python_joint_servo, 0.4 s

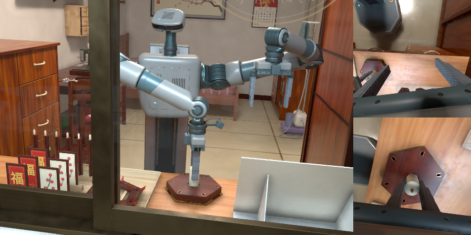R joints 105 1 -115 86 -72 67 -12, 586 88 74, 0 0 -100, 100 0 0, 36. L joints 132 64 -105 115 -64 103 -128, 463 379 322, 0 0 -100, 0 100 0, 128. Torso joints 640. Base. Camera 1818 -69 655, -96 6 -28, 5 100 4
right.servo_j([1.837, 0.013, -2.008, 1.500, -1.251, 1.175, -0.207])
right.gripper.move(0.036)
left.servo_j([2.306, 1.125, -1.836, 2.016, -1.117, 1.801, -2.240])
left.gripper.move(0.128)
torso.move(0.640)
base.move(0.000, 0.000, 0.000)

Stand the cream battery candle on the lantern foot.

right.servo_j([1.820, 0.009, -2.019, 1.499, -1.268, 1.159, -0.200])
right.gripper.move(0.000)
